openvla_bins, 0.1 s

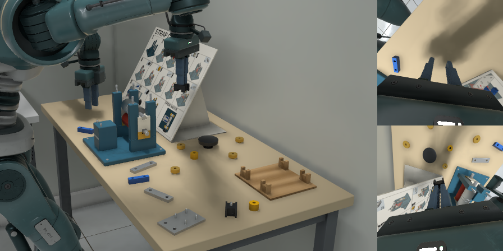R -19 -128 1411, -1 93 36, -52 30 -80, 4. L -318 -71 1672, -2 94 35, 38 -32 87, 30. Base. Camera 576, 1 -94 -35

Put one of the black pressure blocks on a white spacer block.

113 122 130 129 105 119 0 128 128 128 128 128 128 69 128 128 128
